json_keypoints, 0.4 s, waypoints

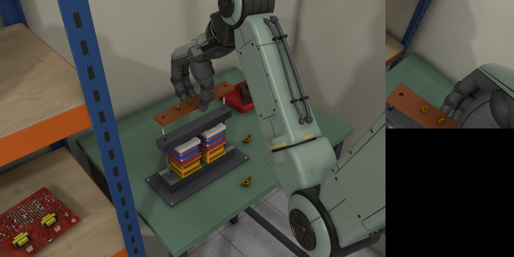R 604 6 1006, 0 0 -100, 98 20 0, 27, tips 20 32 149, 31 78 150, 8 78 150, -14 51 67. Base. Camera 2 288 1440, 72 -33 -61, -45 -89 -6
{"arm": {"points": [604.0, 6.0, 1125.8, 581.4, 1.0, 1005.8, 627.2, 10.1, 1005.8], "thumb": [19.5, 32.0, 148.6], "index": [31.0, 77.7, 150.1], "middle": [8.1, 77.8, 149.7], "ring": [-13.5, 51.5, 67.5]}, "base": [0.0, 0.0, 0.000]}

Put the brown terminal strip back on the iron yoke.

{"arm": {"points": [605.0, 8.8, 1125.5, 589.8, 5.7, 1005.4, 621.3, 12.1, 1005.6], "thumb": [21.5, 49.6, 144.4], "index": [29.8, 68.8, 147.7], "middle": [7.7, 69.1, 146.3], "ring": [-13.5, 50.7, 68.0]}, "base": [0.1, 0.0, 0.000]}
